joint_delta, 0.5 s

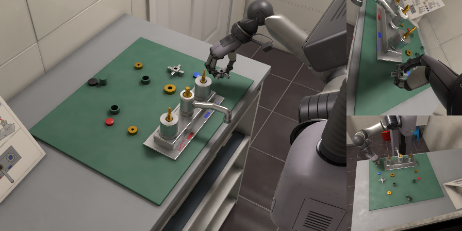R joints 149 115 58 114 -83 -88 -29, 362 -378 55, 0 0 -100, 82 58 0, 25, tips 12 20 104, 20 56 105, 5 58 105, -9 36 47. Torso joints 612. Camera 148 544 815, 26 -66 -71, -93 -37 1

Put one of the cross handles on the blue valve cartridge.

R539348514506613497592485t501514497i499493498m499493498r500500500
